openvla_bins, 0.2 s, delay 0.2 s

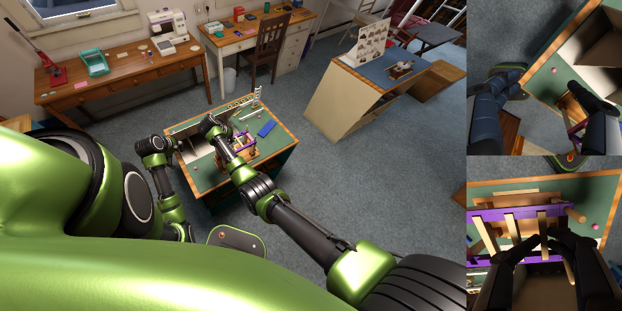R -44 -42 887, -1 50 87, -85 45 -27, 7, tips 0 -13 145, 12 12 146, -12 11 146. L -284 10 818, -5 45 89, 37 -82 44, 75, tips 0 47 146, 12 -45 147, -12 -46 147. Base. Camera 934, 0 -49 -87

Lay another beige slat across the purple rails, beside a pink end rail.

128 128 128 128 128 128 35 128 125 128 128 131 128 128 131 128 128 128 128 128 128 128 153 128 128 128 128 128 128 128 128 128 128 128 128
